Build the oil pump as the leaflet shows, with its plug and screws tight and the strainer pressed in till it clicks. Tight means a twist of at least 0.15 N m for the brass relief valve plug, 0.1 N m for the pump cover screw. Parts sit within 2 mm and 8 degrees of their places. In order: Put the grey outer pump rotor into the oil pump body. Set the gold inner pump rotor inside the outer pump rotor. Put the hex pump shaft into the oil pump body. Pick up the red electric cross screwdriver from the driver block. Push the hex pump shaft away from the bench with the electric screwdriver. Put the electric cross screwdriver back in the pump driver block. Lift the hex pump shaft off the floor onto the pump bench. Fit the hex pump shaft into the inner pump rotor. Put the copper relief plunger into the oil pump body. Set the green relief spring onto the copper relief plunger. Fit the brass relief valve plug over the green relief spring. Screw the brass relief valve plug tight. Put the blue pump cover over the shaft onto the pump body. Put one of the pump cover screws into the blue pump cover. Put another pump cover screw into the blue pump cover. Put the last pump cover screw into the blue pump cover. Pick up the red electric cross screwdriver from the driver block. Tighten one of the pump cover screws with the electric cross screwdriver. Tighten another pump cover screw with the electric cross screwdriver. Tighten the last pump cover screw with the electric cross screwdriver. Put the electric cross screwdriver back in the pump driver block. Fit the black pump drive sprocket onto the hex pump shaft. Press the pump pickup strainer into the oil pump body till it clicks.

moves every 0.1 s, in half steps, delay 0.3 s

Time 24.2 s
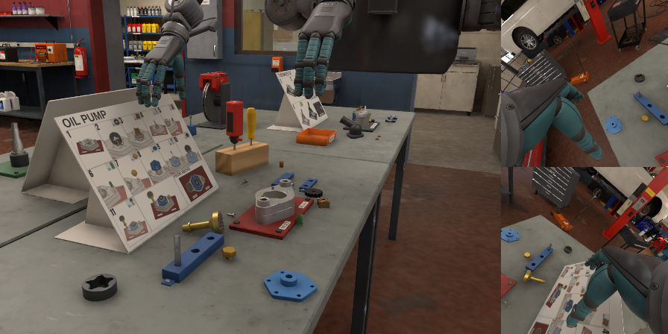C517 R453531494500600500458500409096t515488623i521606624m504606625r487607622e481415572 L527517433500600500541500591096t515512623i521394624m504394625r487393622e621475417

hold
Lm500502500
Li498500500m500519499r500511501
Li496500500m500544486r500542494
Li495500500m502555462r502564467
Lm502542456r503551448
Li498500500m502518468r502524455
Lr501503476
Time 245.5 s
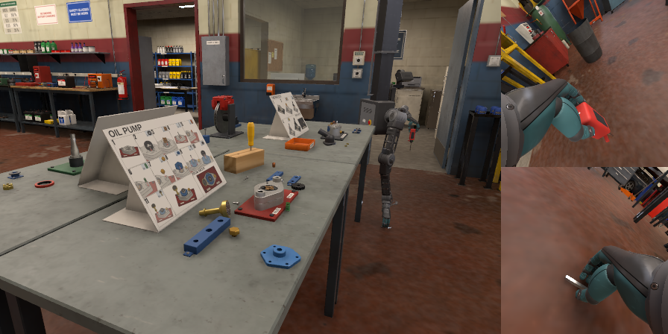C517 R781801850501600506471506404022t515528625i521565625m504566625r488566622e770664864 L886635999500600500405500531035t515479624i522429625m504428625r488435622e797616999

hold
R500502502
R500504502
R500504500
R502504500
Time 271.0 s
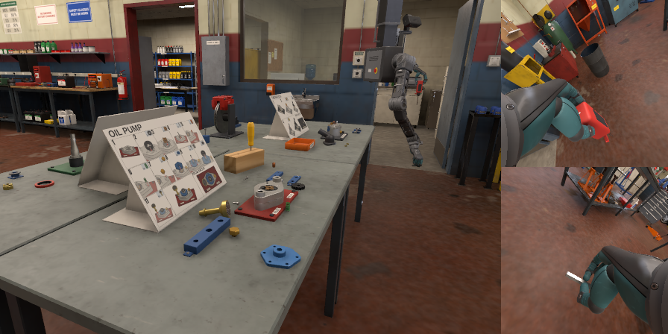C517 R825675851498599512512512402000t518535606i519556608m506545563r490543556e769555845 L884524999500600500405500531035t515479624i521429625m504428625r488436621e800511999

R574440514500474498500 L500484496
R572438516500472498500 L498486496
R570436518500470500500 L498486498
R568434520500470500500 L498486498
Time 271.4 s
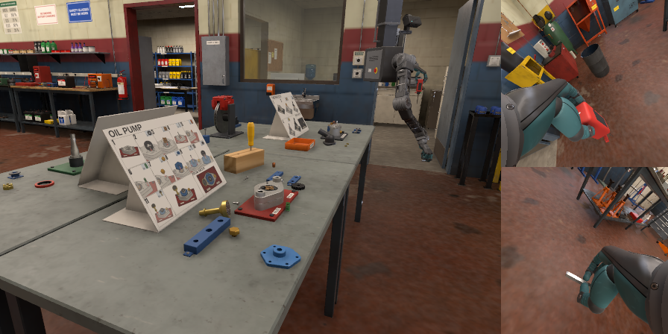C517 R841665852497599510528511405000t518535606i519556608m506545563r490543556e774554841 L884521999500600500405500531035t515479624i521429625m504428625r488436621e801510999

R568434520500470500500 L498484498
R568434520500470500500 L498484496
R568434520500470500500e538484472 L498486496
R570432520502470500500e542484472 L498486498
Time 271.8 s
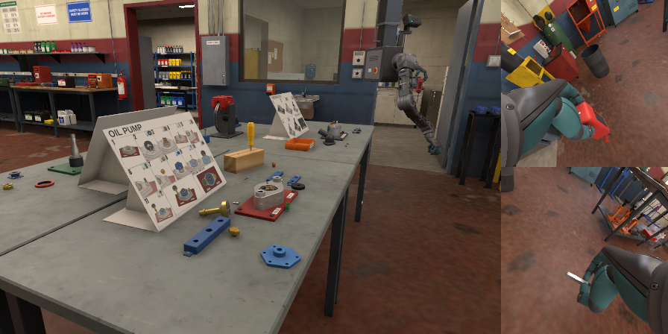C517 R855652855495599509547511412000t518535606i519556608m506545563r490543556e779551835 L884519999500600500405500531035t515479624i521429625m504428625r488436621e802510999

R570432518502470500500e542484474 L498486498
R564436518500472500500e538486482 L498486498
R540460514500482500500e526490490 L500490498
R516484506
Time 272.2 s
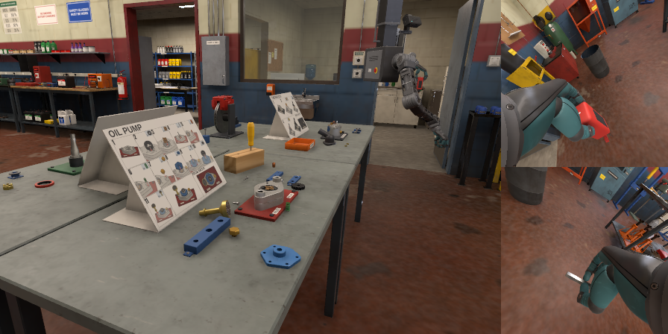C517 R869639859493599508564511424000t518535606i519556608m506545563r490543556e786549830 L883517999500600500405500531035t515479624i521429625m504428625r488436621e803509999

hold
L498498500
hold
hold
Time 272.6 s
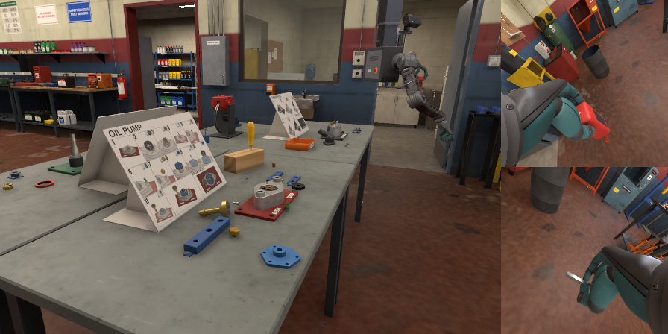C517 R877630862492599507573511433000t518535606i519556608m506545563r490543556e791547828 L883515999500600500405500531035t515479624i521429625m504428625r488436621e804509999

hold
L500498502
hold
Lt502461485r500501500
hold
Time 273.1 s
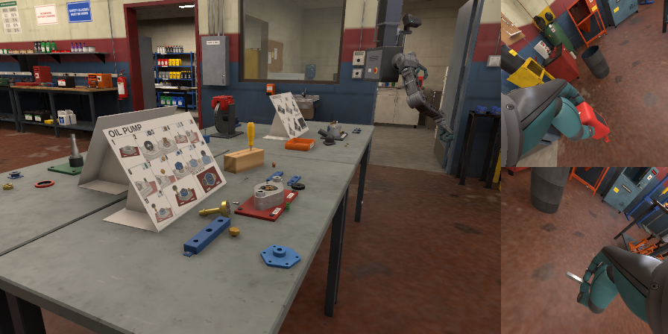C517 R877630861492599507573511433000t518535606i519556608m506545563r490543556e791547827 L883515999500600500405500531035t515479624i521429625m504428625r488436621e804509999

hold
R528474508500488500500 L500492498
R554448516500478500500 L498488498
R566428522500470498500 L500484496
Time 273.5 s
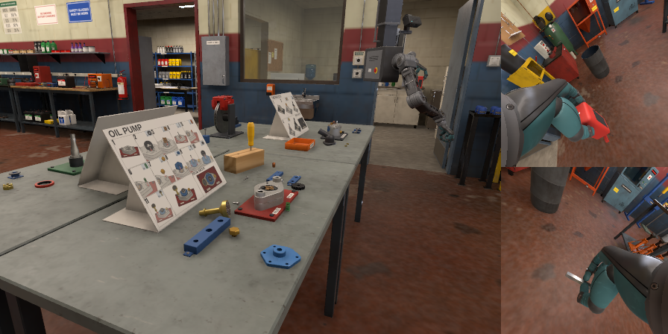C517 R877630861492599507573511433000t518535606i519556608m506545563r490543556e791547827 L883515999500600500405500531036t514479624i521429625m504428625r487436621e804509999

R554428524500470500500 L500484498
R536428528500470500500 L496484496
R524424532500470500500 L496486498
R510420538500468500500e520470472 L498486496
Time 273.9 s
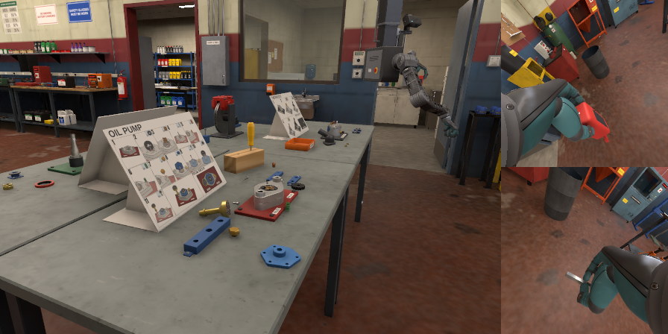C517 R885622864491599506581511442000t518535606i519556608m506545563r490543556e796545826 L882513999500600500405500531036t514479624i521429625m504428625r487436621e805508999

R498416540500468500500 L498486498
R490416542500468500500 L498484498
R486414544502468500500 L498484498
R484416544502470500500 L498486498
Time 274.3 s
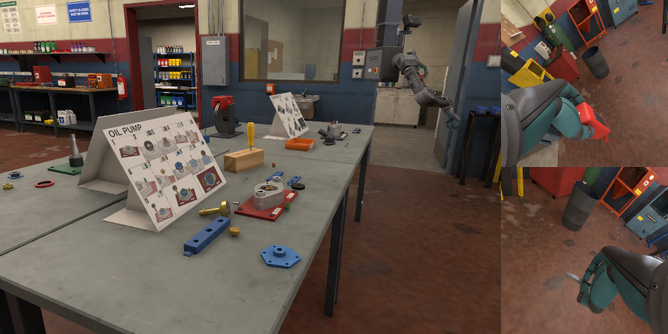C517 R890605871490599504592511463000t518535606i519556608m506545563r490543556e801540822 L882510999500600500405500531036t514479624i521429625m504428625r487436621e806508999

R486414544500470500500 L498486496
R486414544500468502500 L498486496
R486414544500468502500 L498484496
R486416542500468500500 L498486498
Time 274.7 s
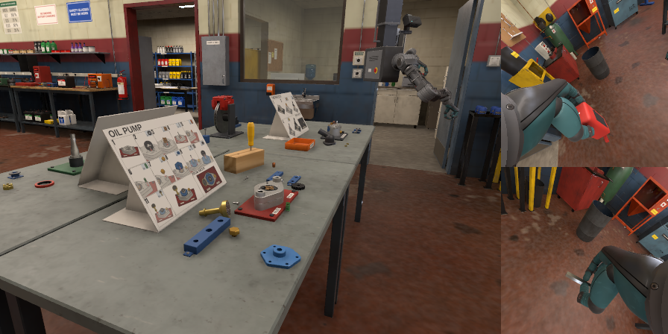C517 R888588880490599502598510484000t518535606i519556608m506545563r490543556e804535817 L881508999500600500405500531036t514479624i521429625m504428625r487436621e807507999

R486416542500470500500 L498486498
R486416544500470500500 L498486498
R486414544500468500500 L498484498
R486414544500468500500 L498484498
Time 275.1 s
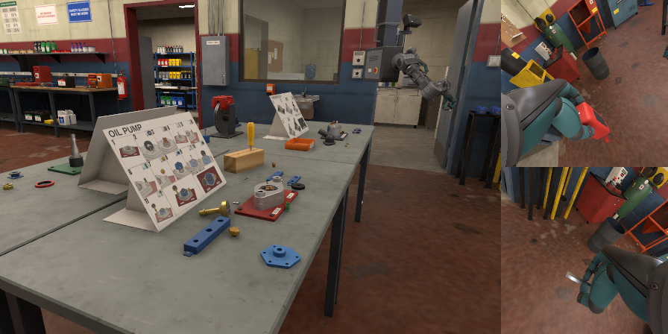C517 R885571888490599499599510506000t518535606i519556608m506545563r490543556e809531815 L881505999500600500405500531036t514479624i521429625m504428625r487436621e809506999

R486414544500468502500 L498486496
R486416544500470502500 L498486496t504461485r501500500
R486416542500470500500 L498486498
R486424538502472500500 L498484498
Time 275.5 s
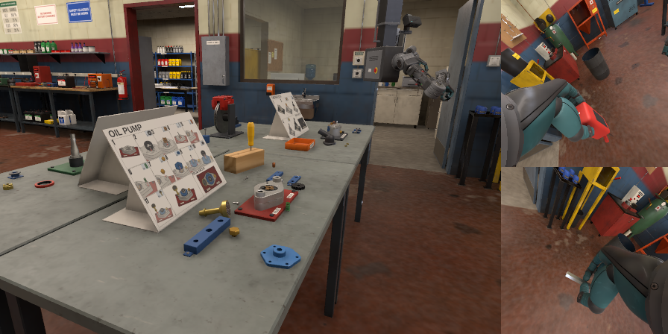C517 R882554897490599497596510527000t518535606i519556608m506545563r490543556e816529817 L880503999500600500405500531036t514479624i521429625m504428625r487436621e810505999

R488434534502474500500 L498486496
R492450526500482502500 L498486496
R494464518500488502500 L498488498
R498480510500494500500 L500490500
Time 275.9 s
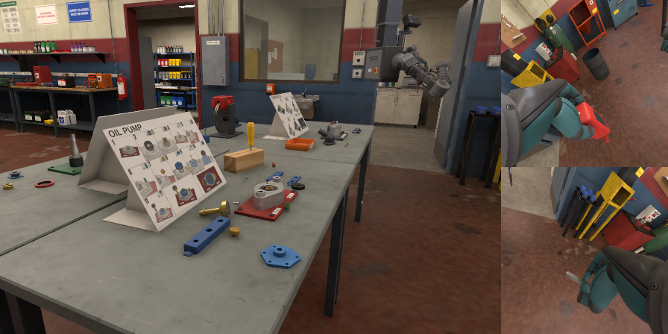C517 R879538905491599495588510546000t518535606i519556608m506545563r490543556e826527822 L880500999500600500405500531036t514479624i521429625m504428625r488435621e811504999

L500494500
hold
hold
B500499499
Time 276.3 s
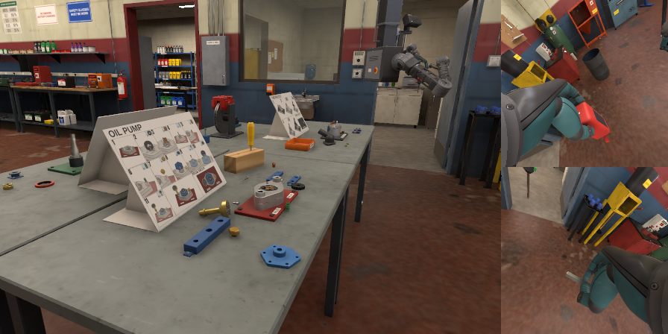C517 R878531908491599494584510553000t518535606i519556608m506545563r490543556e832526826 L879499999500600500405500531036t514479624i521429625m504428625r488435621e813504999

R500500500 B498497498
B496494495
B494491492
B493487488
B491484485
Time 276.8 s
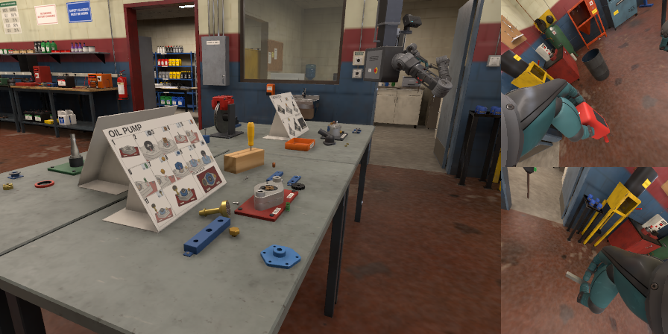C517 R878531907491599495585510552000t518535606i519556608m506545563r490543556e831526825 L879498999500600500405500531036t514479624i521429625m504428625r488435621e813504999

B488480482
B486477480
B485473477
B484469474
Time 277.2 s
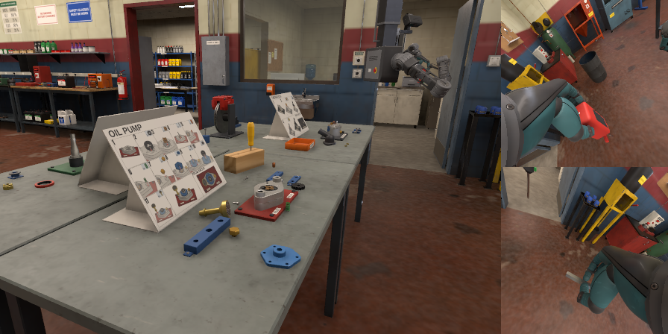C517 R874531898491599495586510549000t518535606i519556608m506545563r490543556e826526818 L879498989500600500406500535036t514479624i521429625m504428625r488435621e814504999

B482465471
B481461469
Lt505461485m500514496r500501500 B480458466
B480454464
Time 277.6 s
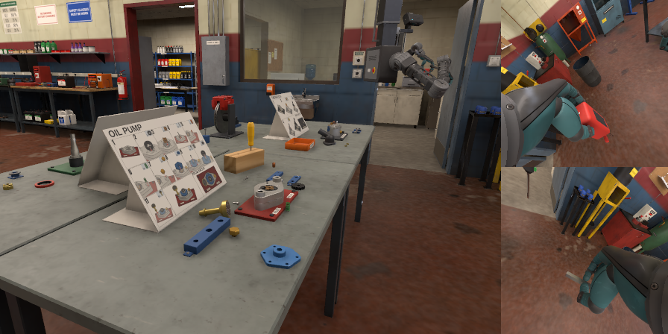C517 R867531879491599496590510543000t518535606i519556608m506545563r490543556e814526804 L877498970500600500409500541036t514479624i521429625m504428625r488435621e817504999

B480450462
Lr500499500 B480446460
B480442458
B480438456
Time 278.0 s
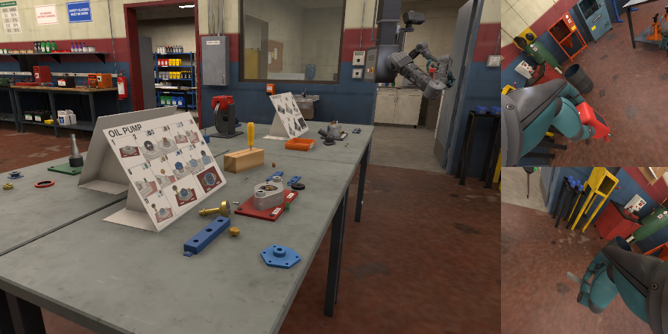C517 R854531852490599497593510535000t518535606i519556608m506545563r490543556e795526783 L874499941500600500413500550036t515479624i521429625m504428625r487436621e821504999

Li500525492r501500500 B481435455
B483432453
B485429452
Lr500501500 B486426451
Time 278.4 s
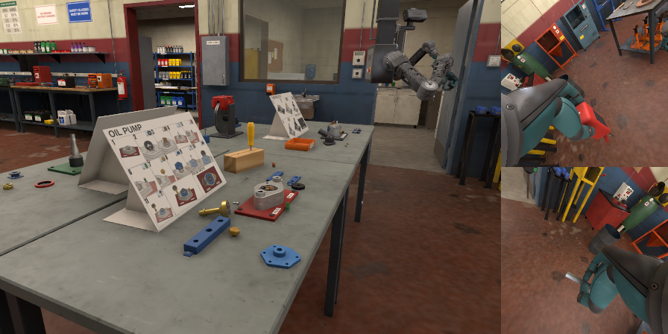C517 R840531822490599498596510525000t518535606i519556608m506545563r490543556e771526757 L868498909500600500419500558036t515479624i521428625m504428625r487435621e825504992

B489423450
B492421449
Lr500499500 B494420448
B496419448
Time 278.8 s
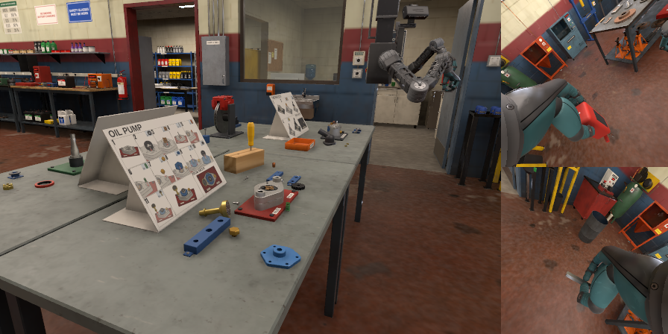C517 R816531778490599499599510510000t518535606i519556608m506545563r490543556e742526728 L857499860500600500428500570036t515479624i522429625m504428625r488436622e827503954

B499418447
Lr500501499 B503418448
B506418448
Lr501502499 B509419448
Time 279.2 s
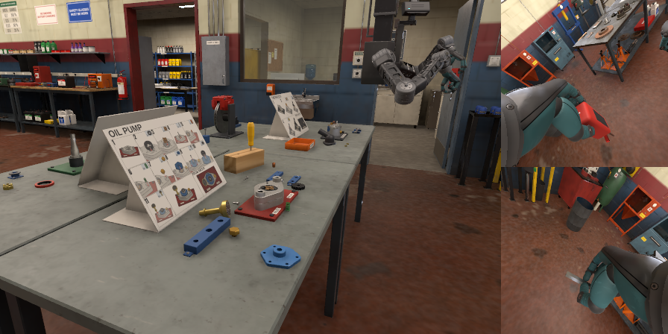C517 R791531737490599501599510496000t518535606i519556608m506545563r490543556e710526698 L844499812500600500439500579036t515479624i522429625m504428626r487435622e827503910

B511421448
B514423449
B516425450
B519428451
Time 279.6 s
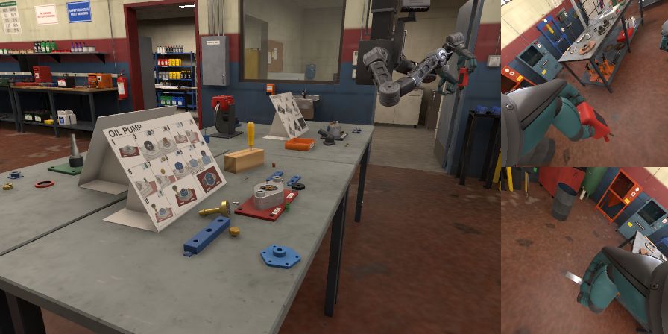C517 R764531697490599502598510481000t518535606i519556608m506545563r490543556e678526671 L827499763500600500451500587036t515479624i522429625m504428625r488436621e824503863

B521431452
B522434454
B523437455
R500500502500498502500 B524441457
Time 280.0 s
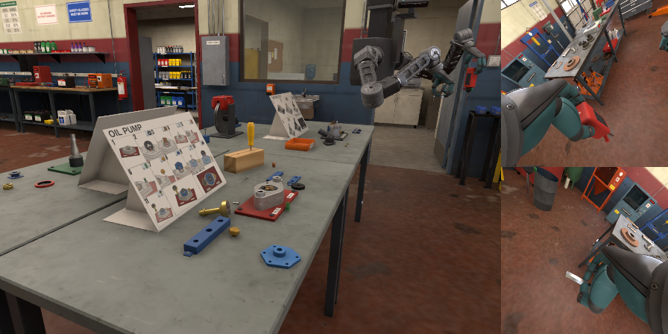C517 R738531661490599504594510468000t518535606i519556608m506545563r490543556e648526648 L809499718500600500464500593036t515479624i522429625m504428625r488436621e820503818

R502500500 B524445458
B524449461
B525453462
B524457465
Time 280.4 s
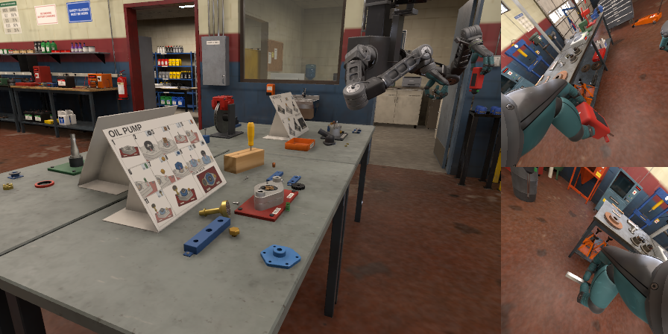C517 R714531632490599505590511457000t518535606i519556608m506545563r490543556e622526630 L792499679500600500476500597036t515479624i522429625m504428625r488436621e814504776

B523460467
B522464470
B521469472
Rt500506497 B519473475
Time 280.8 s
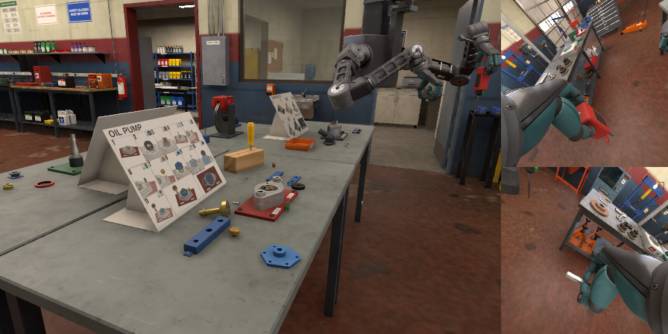C517 R694531610491599506585511448000t518535606i519556608m506545563r490543556e601526617 L776498649500600500486500599036t515479624i522429625m504428625r488436621e808504742

B517476477
B515479480
B513482483
B511486487
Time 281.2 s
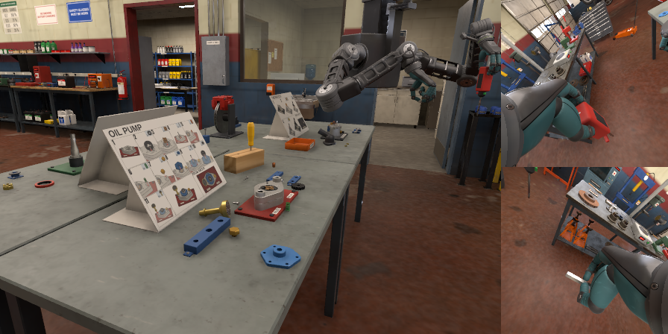C517 R679531595491599506580511442000t518535606i519556608m506545563r490543556e587526608 L765498628500600500494500600036t515479624i522429625m504428625r488436621e802504717

B509490490
B506493492
B503495495
hold
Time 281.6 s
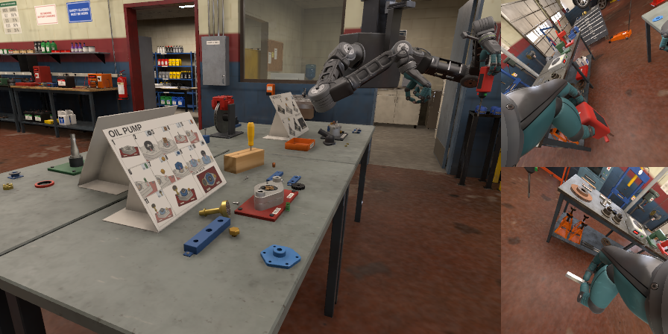C517 R670531587491599507578511438000t518535606i519556608m506545563r490543556e578526604 L757499616500600500498500600036t515479624i522429625m504428625r488436621e799504702

B501499496
B501499492
B502498485
B503497479
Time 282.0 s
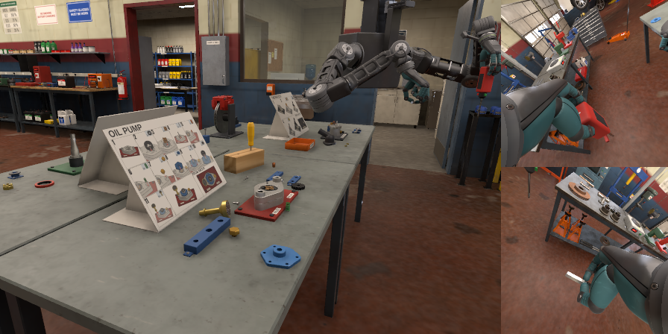C517 R668531585491599507577511437000t518535606i519556608m506545563r490543556e575526603 L755499613500600500500500600036t515479624i522429625m504428625r488436621e798504697

B504496473
B505494468
Lm500515495r500501500 B506493463
B507493457
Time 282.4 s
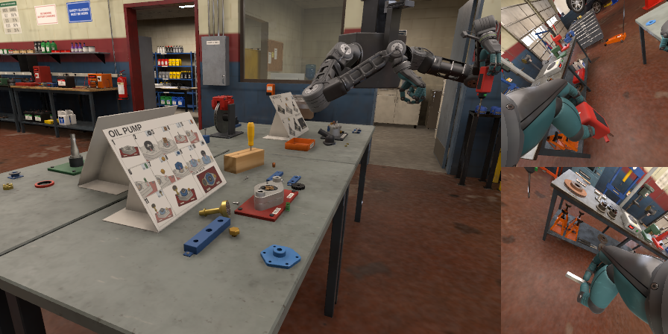C517 R663531584492599507574511434000t518535606i519556608m506545563r490543556e572526605 L751499608500600500504500600036t515479624i522429625m504428625r488436621e797504692

B508493452
B510491447
B512490442
B514489438
